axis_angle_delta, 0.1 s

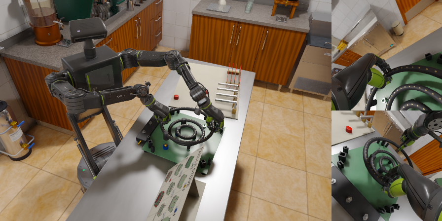R 490 139 1029, 0 0 -100, 72 70 0, 13, tips 15 34 124, 23 61 125, 6 61 125, -10 43 56, -22 42 51. L 697 317 1028, 0 0 -100, -80 -59 0, 11, tips 15 -32 124, 24 -58 125, 6 -59 125, -10 -43 56, -22 -41 51. Base. Camera 1250 -475 1948, -58 49 -65, 62 78 3

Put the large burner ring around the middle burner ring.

right position: -0.1 0.0 -2.4; rotation: 0.23 -0.79 0.57 0.1; gripper: 0.0; thumb: 0.1 2.1 -0.7; index: -0.2 -1.1 -0.4; middle: 0.0 -1.1 -0.5; ring: 0.0 0.0 0.0; little: 0.1 0.0 0.0
left position: 0.0 0.1 -2.3; rotation: 0.20 -0.98 0.05 0.1; gripper: 0.0; thumb: 0.1 -2.0 -0.7; index: -0.2 1.0 -0.4; middle: -0.1 0.9 -0.4; ring: 0.0 0.1 0.0; little: 0.0 0.0 0.0
base: 0.0 0.0 0.0
